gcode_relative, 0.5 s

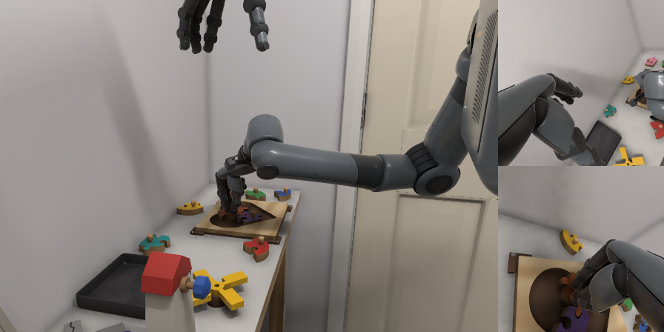R 574 -238 41, 2 -8 -100, 90 -44 5, 2, tips 16 36 124, 24 53 125, 6 56 125, -13 42 57. L 450 -2 403, 0 0 -100, -96 26 0, 96, tips 17 13 122, 29 -106 123, 6 -107 125, -18 -107 121. Base. Camera 181 509 376, 41 -87 -27, -91 -42 1

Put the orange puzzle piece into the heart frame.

T1 G91 G1 X0.0 Y0.0 Z-0.9 A0.0 B0.0 C0.0 S8.0
T1 M100 (thumb) -0.5 -9.9 2.0
T1 M100 (index) 0.1 6.2 1.0
T1 M100 (middle) 0.0 7.2 2.5
T1 M100 (ring) 0.1 0.0 0.0
